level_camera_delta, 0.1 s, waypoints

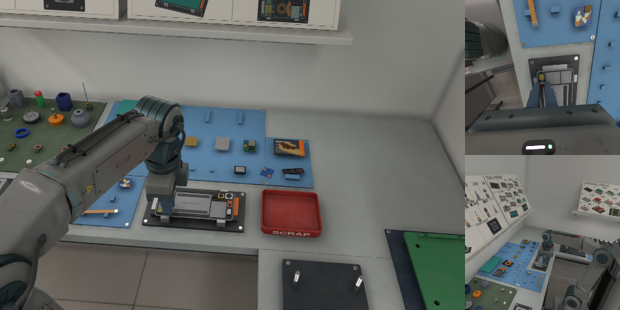R -115 629 529, 0 100 0, 7 0 100, 10. Base. Camera 666, 2 67 74, 100 -3 0

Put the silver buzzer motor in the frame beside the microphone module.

R500506500500502500498 B501500501
